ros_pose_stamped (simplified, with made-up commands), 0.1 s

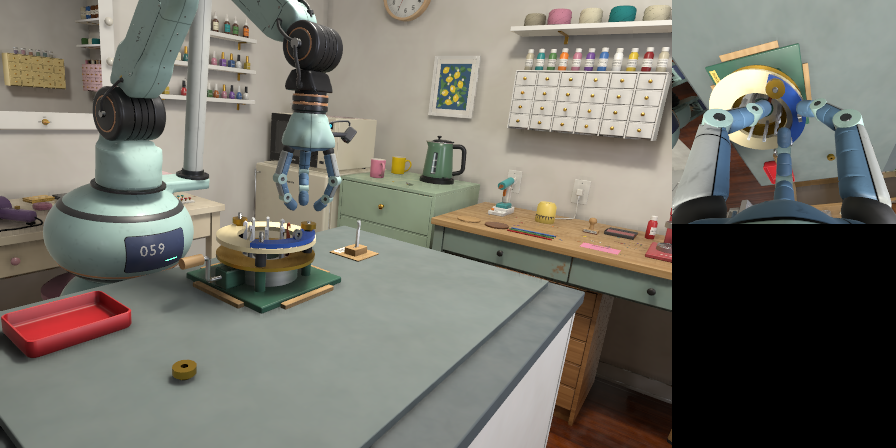R 506 36 168, 1 -1 -100, 73 -68 1, 34, tips 0 -25 147, 22 12 146, -21 13 147. Base. Camera 1036 -553 334, -59 76 -25, 78 63 7
pose: {position: {x: 0.5065, y: 0.0355, z: 0.1679}, orientation: {x: 0.916, y: 0.401, z: 0.002, w: 0.004}}
gripper: {position: 0.0342}
thumb: {thumb_x: 0.0000, thumb_y: -0.0255, thumb_z: 0.1469}
index: {index_x: 0.0217, index_y: 0.0124, index_z: 0.1465}
middle: {middle_x: -0.0214, middle_y: 0.0126, middle_z: 0.1466}
base: {forward: 0.0000, left: 0.0000, turn_left: 0.000}

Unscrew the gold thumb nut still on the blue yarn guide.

pose: {position: {x: 0.4996, y: 0.0557, z: 0.1549}, orientation: {x: 0.916, y: 0.401, z: 0.002, w: 0.001}}
gripper: {position: 0.0347}
index: {index_x: 0.0218, index_y: 0.0124, index_z: 0.1464}
middle: {middle_x: -0.0218, middle_y: 0.0127, middle_z: 0.1467}
base: {forward: -0.0001, left: 0.0000, turn_left: 0.000}
